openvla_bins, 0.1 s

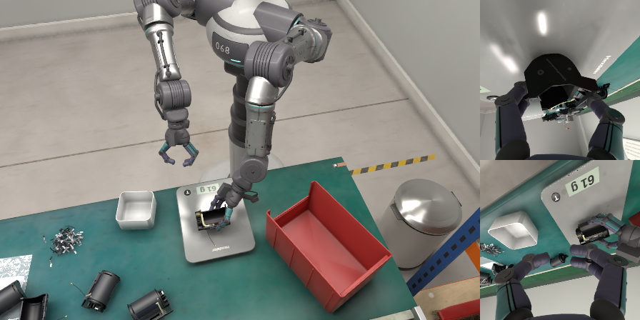R -143 12 891, 0 89 45, 99 6 -12, 20, tips 0 -16 84, 8 15 85, -8 15 85. L -56 139 911, -52 74 43, 21 59 -78, 51, tips 0 32 96, 8 -31 97, -8 -30 97. Camera 1613, 0 -62 -79

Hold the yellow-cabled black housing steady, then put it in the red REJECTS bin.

128 130 129 128 128 128 62 128 128 128 128 128 128 128 128 128 127 125 124 119 136 133 112 128 128 128 128 128 128 128 128 128
